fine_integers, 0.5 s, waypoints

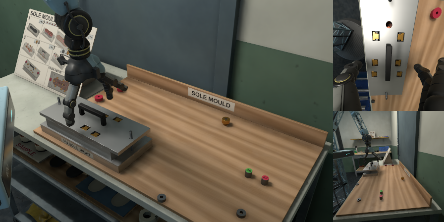R 378 313 142, 5 3 -100, 82 57 6, 144, tips 0 -85 176, 30 125 157, 0 82 179, -30 125 157. Base. Camera 314 -640 729, 26 79 -55, 95 -32 0
37831,31311,14167,14449,27537,759,14391,0,-8513,17641,3034,12462,15705,0,8207,17865,-3034,12451,15722,0,0,0

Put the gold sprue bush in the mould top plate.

42773,30596,18085,16699,26174,624,10963,0,-7025,17615,3034,12431,15790,0,6118,17807,-3034,12447,15692,30,2,-2
